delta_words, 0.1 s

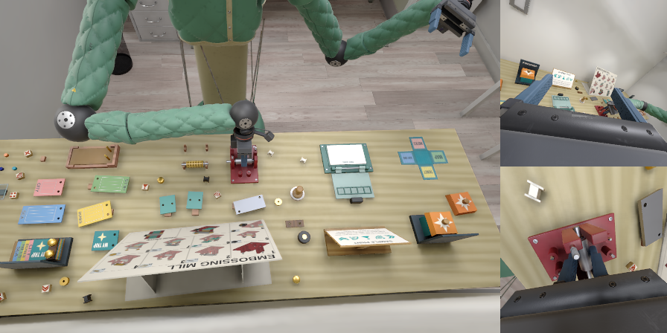R 9 888 439, 1 96 -26, 5 -26 -96, 24. L 579 525 649, -41 7 -91, -87 -33 36, 110. Base. Camera 1722, 3 91 42, 100 -4 0

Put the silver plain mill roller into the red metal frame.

R right 0 tipaway 0 open 15
